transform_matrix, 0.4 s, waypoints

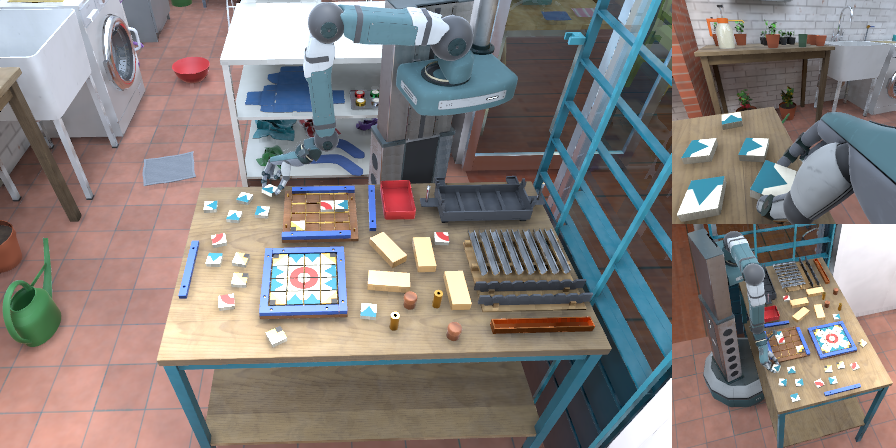R -2 -525 36, 40 -52 -75, -78 -62 1, 22, tips 15 20 124, 15 71 126, 7 44 65. Base. Camera 1234 -684 1067, -69 21 -70, 29 96 0
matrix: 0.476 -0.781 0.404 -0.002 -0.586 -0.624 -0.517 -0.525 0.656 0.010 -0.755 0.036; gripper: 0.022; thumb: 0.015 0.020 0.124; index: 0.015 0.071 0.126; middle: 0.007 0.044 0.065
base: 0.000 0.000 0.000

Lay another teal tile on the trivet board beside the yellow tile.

matrix: 0.770 -0.471 0.431 0.130 -0.314 -0.867 -0.386 -0.467 0.555 0.161 -0.816 0.072; gripper: 0.008; thumb: 0.015 0.027 0.124; index: 0.016 0.063 0.124
